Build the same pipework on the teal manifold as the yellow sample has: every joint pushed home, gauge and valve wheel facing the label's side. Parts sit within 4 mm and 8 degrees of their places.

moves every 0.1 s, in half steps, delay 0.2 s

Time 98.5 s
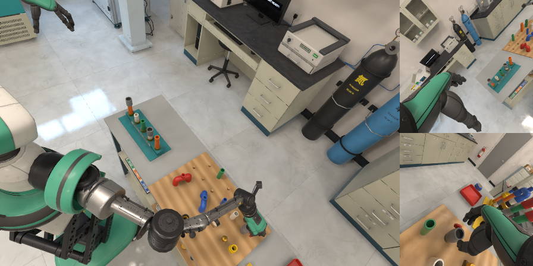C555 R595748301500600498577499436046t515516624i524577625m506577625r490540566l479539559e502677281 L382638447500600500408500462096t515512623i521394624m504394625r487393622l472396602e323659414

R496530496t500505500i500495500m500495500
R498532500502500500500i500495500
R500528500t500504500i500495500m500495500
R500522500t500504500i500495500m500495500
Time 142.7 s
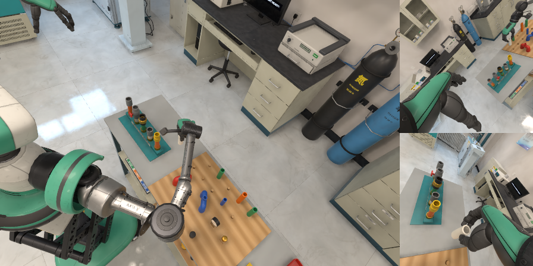C555 R506717394500600500480500598017t515530624i523562625m506562625r490542556l478542551e505673290 L382638447500600500408500462096t515512623i521394624m504394625r487393622l472396602e323659414

R404488571500474502500
R404488571500476502500
R402490571502478500500e505526596
R402496567502480500500e497518598
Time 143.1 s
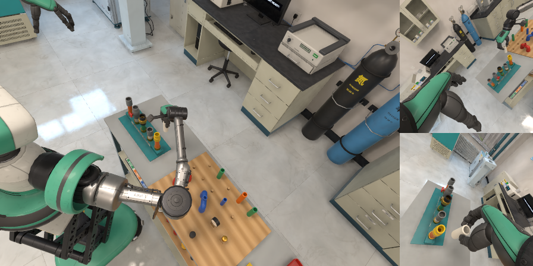C555 R486715409500600500462500593017t515530624i523562625m506562625r490542556l478542551e509679308 L382638447500600500408500462096t515512623i521394624m504394625r487393622l472396602e323659414

R406500563502480500500e491516594
R418506555500482500500e487516584
R431512544502486500500
R451516532502492500500
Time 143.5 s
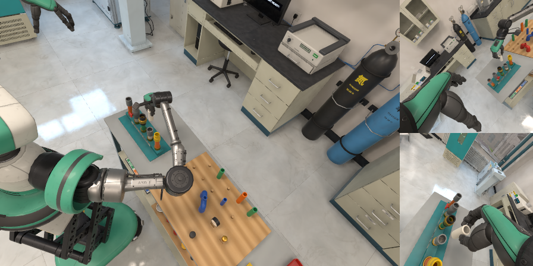C555 R467714423500600500449500586017t515530624i523562625m506562625r490542556l478542551e508683328 L382638447500600500408500462096t515512623i521394624m504394625r487393622l472396602e323659414

R472522515
R490520504500498500500
hold
hold
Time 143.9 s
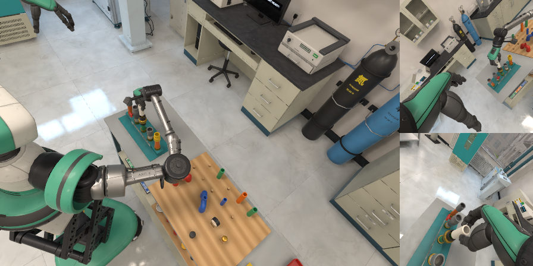C555 R458718428500600500445500583017t515530624i523562625m506562625r490542556l478542551e506685334 L382638447500600500408500462096t515512623i521394624m504394625r487393622l472396602e323659414

hold
hold
R500502502
R502506504500500502500
R504508504
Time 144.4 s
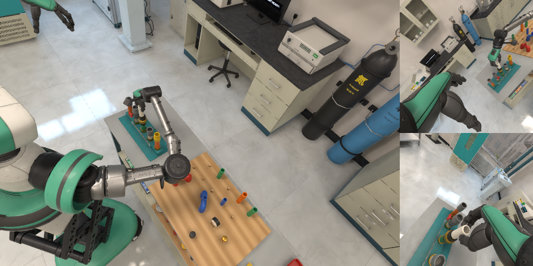C555 R458719428500600500444500583017t515530624i523562625m506562625r490542556l478542551e506685334 L382638447500600500408500462096t515512623i521394624m504394625r487393622l472396602e323659414

R504508504498500502500
R502508502
R500510500500500502500
R500512500
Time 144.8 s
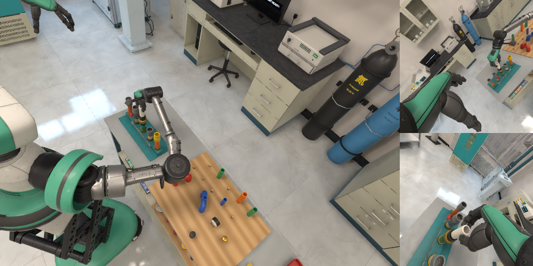C555 R459721429499600499444500583017t515530624i523562625m506562625r490542556l478542551e506686334 L382638447500600500408500462096t515512623i521394624m504394625r487393622l472396602e323659414

R500512500
R500510500
R500510500
R500510500
